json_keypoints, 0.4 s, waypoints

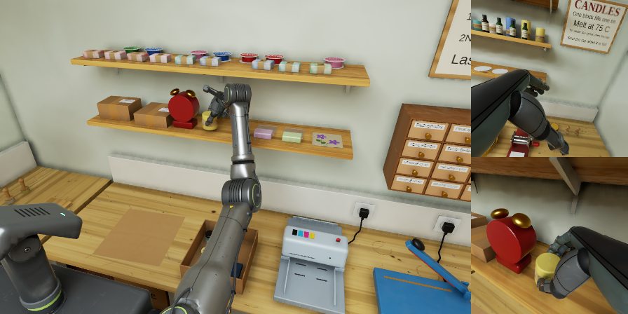R 841 -51 516, 12 53 -84, 95 17 25, 52, tips 19 22 148, 25 93 149, 4 91 149, -15 85 145, -33 87 130. L 420 644 567, 63 42 -65, 34 -91 -25, 114, tips 18 13 147, 25 -124 148, 5 -124 149, -15 -125 145, -33 -123 122. Camera -191 -450 962, 84 24 -50, 27 -96 0
{"right": {"points": [826.1, -114.4, 617.0, 806.2, -57.2, 507.2, 875.3, -44.8, 525.0], "thumb": [19.2, 21.6, 147.9], "index": [25.0, 92.8, 149.3], "middle": [4.2, 90.9, 149.0], "ring": [-14.7, 85.0, 145.0], "little": [-33.3, 87.1, 129.6]}, "left": {"points": [343.4, 593.4, 645.1, 442.6, 582.8, 550.6, 396.4, 704.3, 583.6], "thumb": [17.9, 12.6, 147.0], "index": [25.1, -124.1, 148.4], "middle": [4.7, -124.5, 149.1], "ring": [-14.9, -125.3, 144.7], "little": [-33.4, -123.0, 122.4]}}

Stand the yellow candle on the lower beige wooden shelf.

{"right": {"points": [826.4, -114.4, 609.3, 813.6, -55.9, 501.4, 868.6, -46.1, 515.6], "thumb": [21.2, 62.6, 134.9], "index": [24.4, 66.2, 143.8], "middle": [5.4, 77.4, 145.8], "ring": [-14.7, 85.0, 145.1], "little": [-33.2, 86.9, 129.6]}, "left": {"points": [343.6, 593.5, 644.9, 442.9, 582.8, 550.4, 396.7, 704.4, 583.5]}}
